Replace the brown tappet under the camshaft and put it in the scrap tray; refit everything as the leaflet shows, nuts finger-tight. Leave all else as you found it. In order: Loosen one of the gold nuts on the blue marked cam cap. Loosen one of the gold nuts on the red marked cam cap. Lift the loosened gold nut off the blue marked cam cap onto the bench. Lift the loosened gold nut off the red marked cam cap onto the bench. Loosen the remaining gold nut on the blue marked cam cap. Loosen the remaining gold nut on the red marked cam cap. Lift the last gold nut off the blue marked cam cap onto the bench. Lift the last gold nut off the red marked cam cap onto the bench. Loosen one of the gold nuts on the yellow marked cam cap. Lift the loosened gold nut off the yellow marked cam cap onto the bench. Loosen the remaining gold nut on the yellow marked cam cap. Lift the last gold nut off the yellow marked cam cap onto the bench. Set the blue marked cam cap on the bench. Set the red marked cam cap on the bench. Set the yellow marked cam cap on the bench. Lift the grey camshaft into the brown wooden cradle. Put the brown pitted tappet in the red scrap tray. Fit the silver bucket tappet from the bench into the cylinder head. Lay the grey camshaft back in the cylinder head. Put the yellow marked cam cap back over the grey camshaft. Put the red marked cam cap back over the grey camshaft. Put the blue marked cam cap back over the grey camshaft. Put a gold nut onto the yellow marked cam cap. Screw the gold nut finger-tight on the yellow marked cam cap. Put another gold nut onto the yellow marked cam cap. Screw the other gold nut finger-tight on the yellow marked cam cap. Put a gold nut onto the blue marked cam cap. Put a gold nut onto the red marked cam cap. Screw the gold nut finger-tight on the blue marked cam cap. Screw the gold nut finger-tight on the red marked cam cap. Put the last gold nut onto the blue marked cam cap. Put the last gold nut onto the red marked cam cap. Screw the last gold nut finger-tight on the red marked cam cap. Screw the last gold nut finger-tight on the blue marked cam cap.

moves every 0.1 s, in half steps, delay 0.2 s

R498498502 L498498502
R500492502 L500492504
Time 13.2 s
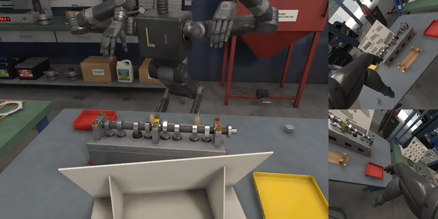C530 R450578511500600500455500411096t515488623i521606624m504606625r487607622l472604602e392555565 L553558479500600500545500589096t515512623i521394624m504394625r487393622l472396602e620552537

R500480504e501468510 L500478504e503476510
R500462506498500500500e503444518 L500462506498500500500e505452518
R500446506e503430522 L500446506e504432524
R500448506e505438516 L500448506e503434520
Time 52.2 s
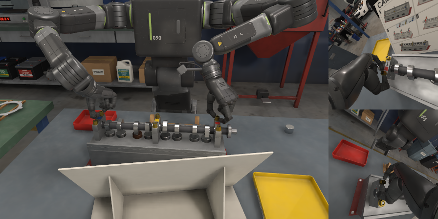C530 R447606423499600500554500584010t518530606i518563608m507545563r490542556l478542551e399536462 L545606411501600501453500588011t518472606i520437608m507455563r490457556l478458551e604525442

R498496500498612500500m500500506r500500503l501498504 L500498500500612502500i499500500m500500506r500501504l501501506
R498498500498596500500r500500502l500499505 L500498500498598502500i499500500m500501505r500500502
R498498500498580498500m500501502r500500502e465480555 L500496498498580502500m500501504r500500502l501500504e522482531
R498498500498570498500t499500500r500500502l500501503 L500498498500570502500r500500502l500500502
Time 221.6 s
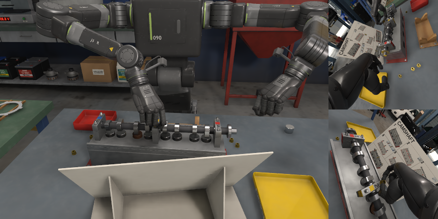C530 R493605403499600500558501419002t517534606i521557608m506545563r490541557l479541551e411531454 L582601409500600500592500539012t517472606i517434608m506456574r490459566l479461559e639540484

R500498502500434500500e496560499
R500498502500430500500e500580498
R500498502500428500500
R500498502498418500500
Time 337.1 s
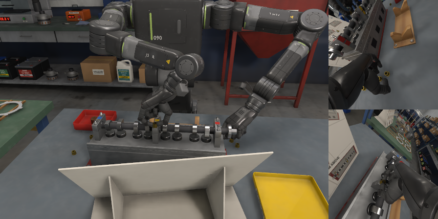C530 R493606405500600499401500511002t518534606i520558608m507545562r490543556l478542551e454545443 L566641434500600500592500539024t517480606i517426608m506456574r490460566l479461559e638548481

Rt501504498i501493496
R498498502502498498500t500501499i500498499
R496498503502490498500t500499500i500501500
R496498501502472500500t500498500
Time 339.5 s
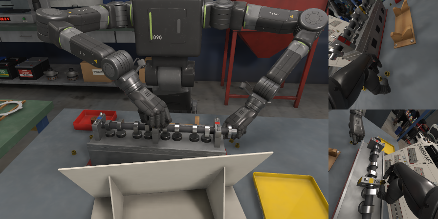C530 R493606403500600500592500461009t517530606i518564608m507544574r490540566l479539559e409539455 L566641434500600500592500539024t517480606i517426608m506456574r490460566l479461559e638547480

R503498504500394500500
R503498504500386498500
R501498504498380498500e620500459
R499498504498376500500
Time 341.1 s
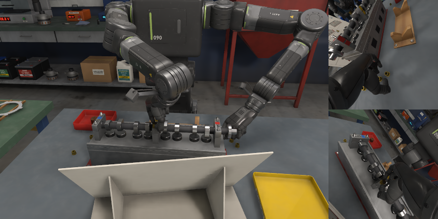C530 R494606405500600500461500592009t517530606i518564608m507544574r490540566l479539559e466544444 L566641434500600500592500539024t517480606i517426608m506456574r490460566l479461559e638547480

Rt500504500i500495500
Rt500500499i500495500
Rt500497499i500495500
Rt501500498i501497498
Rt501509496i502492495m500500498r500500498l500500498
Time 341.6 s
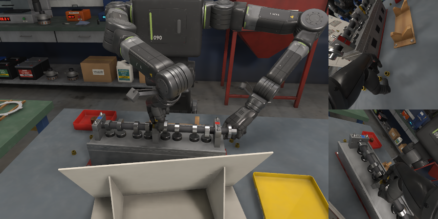C530 R494606405500600500461500592003t517533607i518559608m507544574r490540566l479539559e465544444 L566641434500600500592500539024t517480606i517426608m506456574r490460566l479461559e638547480

Rt502516492i503486490m500500497r500500497
R498498500500512500500t502517492i503484489l501500497
R498498500500534500500t502517491i503482488m500500497r500500497
R498498500500562500500t502517491m500500497r500500497l501501497
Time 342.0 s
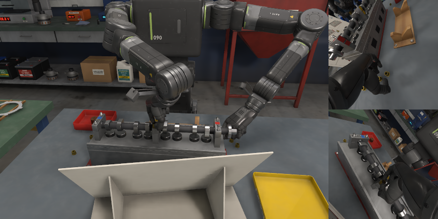C530 R494606405500600500461500592002t518534606i519557608m507544572r490540564l479539558e465544444 L566641434500600500592500539024t517480606i517426608m506456574r490460566l479461559e638547480

R498500498500588500500m500500497
R498500498500604500500m500500497r500500497l500500498
R496500499500610498500m500500497l500500498
R496500499498612498500m500500497r500501497l500500498e367504504
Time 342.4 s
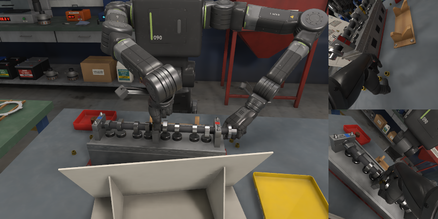C530 R494606405499600500498500600002t518534606i519558608m507544569r490540561l479540555e461546444 L566641434500600500592500539024t517480606i517426608m506456574r490460566l479461559e638547480

R496500499500612500500
R496500499500612500500m500500497r500501498l500501498e370496526
R494500501500612498500
R494500501498610498500e388480538
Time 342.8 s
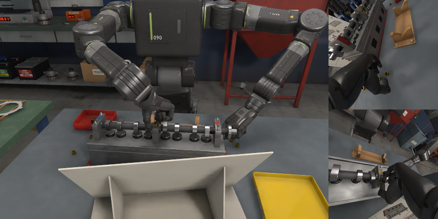C530 R494606404499600500566500575001t518534606i519558608m507544565r490541558l479540553e438547444 L566641434500600500592500539024t517480606i517426608m506456574r490460566l479461559e638547480

R494500501498610498500m500501499r499501499l500501499
R494500503500600498500e432450532
R494500503500588498500
R495500505500574500500
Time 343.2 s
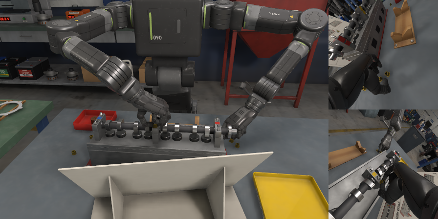C530 R494606403499600500600501509002t518534606i519558608m507544563r490541557l478541551e416544451 L566641434500600500592500539024t517480606i517426608m506456574r490460566l479461559e638547480

R497500505500568500500
R497500505500562500500
R495500505500558500500e520432501
R497500506500556500500e510470501
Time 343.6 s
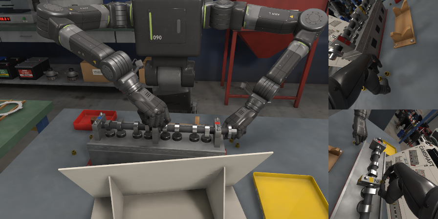C530 R493606403500600501590500456002t518534606i519557608m507545563r490542556l478542551e411531454 L566641434500600500592500539024t517480606i517426608m506456574r490460566l479461559e638547480

R497500506500558500500e496520499
R497502506500574500500e489560493
R497500506500592500500
R497500506500606500500
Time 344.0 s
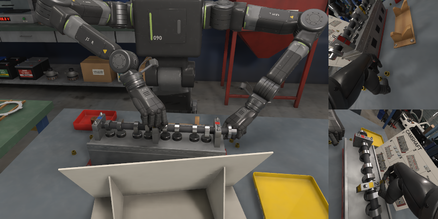C530 R493606403500600500566500425002t518534606i519558609m507545563r490542556l478542551e413525454 L566641434500600500592500539024t517480606i517426608m506456574r490460566l479461559e638547481

R497500506500610502500e566516467
R499500506500612502500
R499500506500612502500e594516465
R499500506500602500500
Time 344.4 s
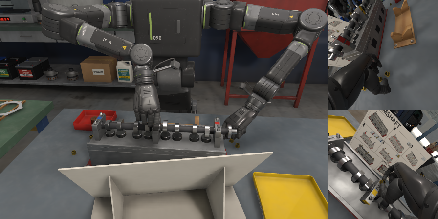C530 R493606404501600500505500400002t518534606i519558609m507545563r490542556l478542551e418533450 L566641434500600500592500539024t517480606i517426608m506456574r490460566l479461559e638547481

R499500506502590500500e578516479
R499500504502578502500e572508484
R499500504502572502500
R499500504502568502500
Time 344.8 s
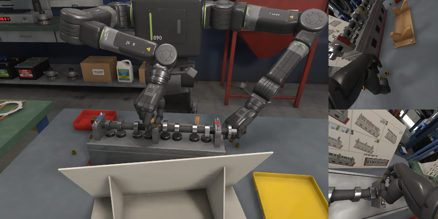C530 R493606404501600499440500420002t517534606i519558609m507545563r490542556l478542551e434536445 L566641434500600500592500539024t517480606i517426608m506456574r490460566l479461559e638547481

R499500504502568500500e550520495
R499500504502562500500
R499500504500554500500e534528499
R499500504500534500500t506518489r500501499
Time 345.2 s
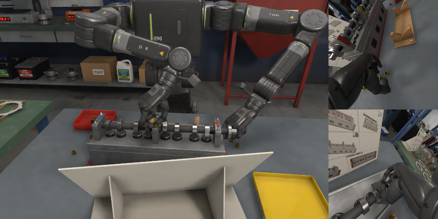C530 R493606405500600499410500457002t515534606i519558609m507545563r490542556l478542551e444539443 L566641434500600500592500539024t517480606i517426608m506456574r490460566l479461559e638548481

R499500504500516500500
hold
hold
hold
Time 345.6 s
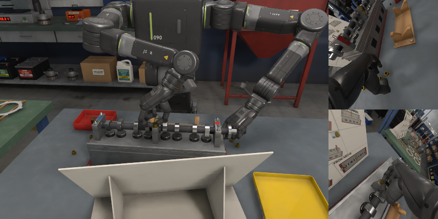C530 R493606405500600499402499481002t514534607i519558609m507545563r490543556l478542551e449543443 L566641434500600500592500539024t517480606i517426608m506456574r490460566l479461559e638547480

Rt503511495i501489494 L496506501t500495500i501505500
Rt500501500i500499500 L496516503
Rt500499500i501501500 L496522503i500505500
Rt500498500i501502500 L498520500i500505500
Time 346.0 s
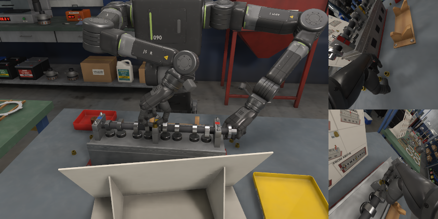C530 R493606405500600499402499481002t515534607i518557609m507545563r490543556l478542551e449543443 L566642434500600500592500539020t517478606i517429608m506456574r490460566l479461559e637547480

Rt500497500i500503500 L498516500500498500500t500498500i500505500
R498496500t500496501 L498510502i500505500
R498478500t501492500i499509499m500499504r500499502l500499501 Lt500497500i500505500
R496458503500498500500t501488501i498513499m500498507r500498506l501498505 Lt501497500i501505500
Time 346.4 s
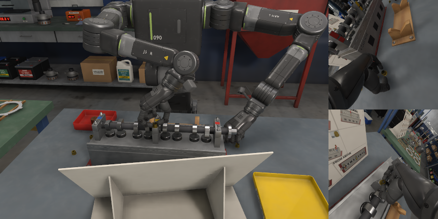C530 R493606405500600499402500481006t515531607i519560609m507545563r490543556l478542551e449543443 L566646434500600500592500539014t517474606i517435608m506456574r490460566l479461559e636549478

R485452506500486500500m500499508r500499505l500498504e478460501 Lt501496500i501505500
R467460509500470500500t501496499m500500506r500499507l501499506e454452504 Lt500496500i500505500
R439472512500442500500m500500505e407450515 Lt500496500i500505500
R415484516502418500500r500499504l501500504 Lt500497500i501505500
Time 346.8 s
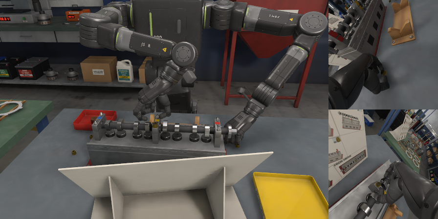C530 R491599405500600499403499475023t515520608i517573608m507543570r490541561l478540555e447539443 L566647434500600500592500540007t518470606i518440608m506456574r490460566l479461559e636549478

R400492520502402500500r500500502l500500502 Lt500499500i500501500
R394496523502394500500 Lt500499499i500503498
R392494525500390498500r500500501e324478603 L498498502t501495497i501505496m500500497r500500497l500500497
R394492525500392498500e332488626 L498496502t501493496i502507495l501500497
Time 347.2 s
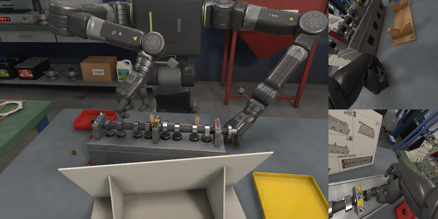C530 R475597408500600500431500427023t516521606i517573608m507543574r490540565l479539559e423531448 L566647434500600500592500539004t517468607i519443609m506456574r490460566l479461559e636549477

R404494523500400500500e357500633 L498482500m500500497r500500497
R412492518500408500500e390506626 L496466501500498500500t500493497i501509496m500500497r500500497l501499498
R421498515500418500500e420508610 L492454499500492500500m500500497r500500497l501499498
R431500511500428498500e444506590 L486446498500484500500m500500497l500500498
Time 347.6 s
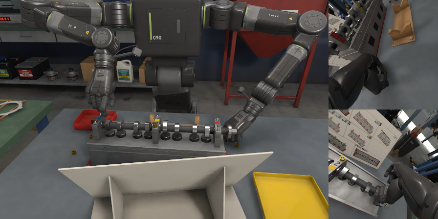C530 R455596412500600500496500400023t516521606i517573608m507543574r490540566l478539559e391528471 L565645434500600500592500540002t518466606i519443608m506456571r490460563l479461556e636549478

R439504510500438498500 L481440495500480500500m500500497r500500497l500500498
R443506510500440498500 L479438495500476500500
R443516510500440500500 L473434494500472500500m500500497r500499497l500499498
R443530510498440500500 L469428492500466500500
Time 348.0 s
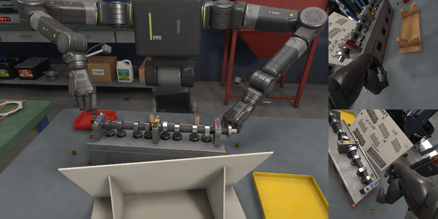C530 R442597415500600501543500410023t516521606i517573608m507543574r490540566l478539559e378529489 L563634433500600500587500549002t518467606i518443609m506456567r490460559l479460554e638546482

R443542510498440500500e489550522 L464422491500462500500m500500497l500499498e500496500
R445562512500440500500e495558507 L454418490502452500500m500499498r499499499
R445584512500440500500e501554494 L442412488502438500500
R447602511500442500500 L436418478500434500500
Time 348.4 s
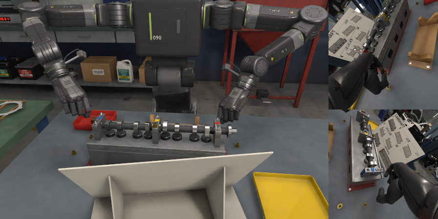C530 R431603416500600500575500434023t516521606i517573608m507543574r490540566l478539559e375535496 L557620432500600500573500568002t518467606i518443609m506456564r490459557l479459552e639545484

R449610509500446500500 L441436470498438500500r500499499l500499499
R455612510500450500500 L448460463500448500500
R459608510498454500500 L456482458500458500500
R469590508498464500500 L458498471500456500500
